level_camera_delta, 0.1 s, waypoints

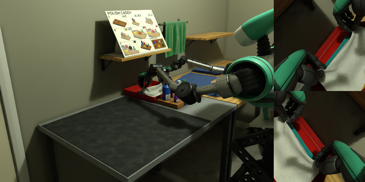R 167 491 1758, -20 96 19, -91 -26 34, 0, tips 16 46 122, 22 57 126, 4 53 124, -12 50 122, -28 51 109. L 42 490 1626, -20 96 20, 38 27 -89, 0, tips 16 -44 122, 24 -55 126, 4 -55 124, -13 -50 122, -28 -52 110. Base. Camera 1365, -1 30 95, 100 3 0

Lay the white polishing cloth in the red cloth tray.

R486518514500500500500t502521490i498484493m500495498r500500500l500500500 L485518514500500500500t502481491i497515494m500504498r500499500l500500500 B500499500
